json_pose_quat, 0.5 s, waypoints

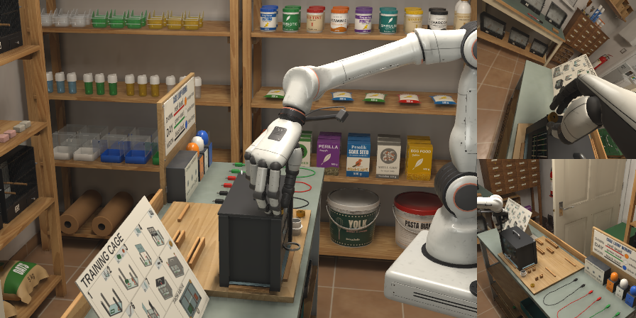R 399 327 246, 1 0 -100, 9 100 0, 29, tips 21 41 176, 33 92 178, 9 92 178, -14 57 94, -30 55 85. Base. Camera -323 1701 889, 49 -81 -32, -86 -52 -1
{"arm": {"position": [0.399, 0.327, 0.246], "rotation": [0.006, 0.044, 0.999, -0.002], "gripper": 0.029, "thumb": [0.021, 0.041, 0.176], "index": [0.033, 0.092, 0.178], "middle": [0.009, 0.092, 0.178], "ring": [-0.014, 0.057, 0.094], "little": [-0.030, 0.055, 0.085]}, "base": [0.000, 0.000, 0.000]}

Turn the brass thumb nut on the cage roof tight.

{"arm": {"position": [0.402, 0.327, 0.242], "rotation": [-0.001, -0.277, 0.961, -0.001], "gripper": 0.017, "thumb": [0.021, 0.047, 0.177], "index": [0.033, 0.085, 0.178], "middle": [0.009, 0.086, 0.178], "ring": [-0.014, 0.058, 0.093], "little": [-0.030, 0.056, 0.084]}}
